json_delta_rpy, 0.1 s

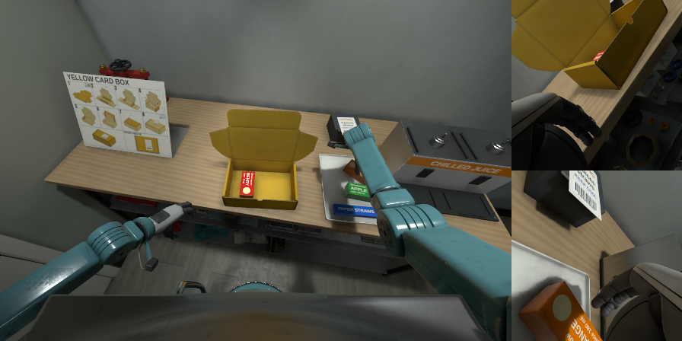R 558 -410 822, -25 -24 -94, 70 -72 -1, 63, tips 15 8 124, 21 86 125, 4 85 125. L 345 237 795, 12 -7 -99, -86 49 -14, 64, tips 15 -7 124, 21 -87 125, 4 -86 125. Base. Head 0 54. Camera 123 0 1407, 58 0 -81, 0 -100 0

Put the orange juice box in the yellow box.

{"right": {"position": {"x": 0.4, "y": 0.5, "z": -8.0}, "grip": 0.66}}
